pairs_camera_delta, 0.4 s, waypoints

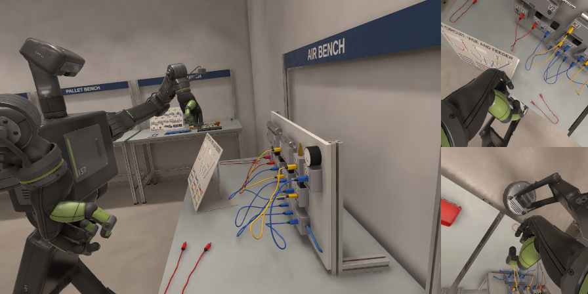R -182 153 421, 78 54 32, -63 66 41, 15, tips 17 26 107, 17 68 108, 6 44 74, -10 40 66, -21 39 60. L -101 -82 1009, 5 88 -48, -43 -41 -80, 17, tips 17 -25 106, 17 -69 108, 7 -44 74, -10 -41 65, -21 -39 60. Base. Camera 554, -11 -96 -25

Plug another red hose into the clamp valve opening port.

R: position x=+0 y=+1 z=-1 grip=+1 thumb thumb_x=+0 thumb_y=+0 thumb_z=+0 index index_x=+0 index_y=+0 index_z=+0 middle middle_x=+0 middle_y=+0 middle_z=+0 ring ring_x=+0 ring_y=+0 ring_z=+0 little little_x=+0 little_y=+0 little_z=+0 | L: position x=-61 y=+66 z=-112 rotation rx=+11.0 ry=-24.6 rz=+9.6 grip=+1 thumb thumb_x=+0 thumb_y=+0 thumb_z=+0 index index_x=+0 index_y=+0 index_z=+0 middle middle_x=+0 middle_y=+0 middle_z=+0 ring ring_x=+0 ring_y=+0 ring_z=-1 little little_x=+1 little_y=+0 little_z=+0 | base forward=+0 left=+0 turn_left=+0.0
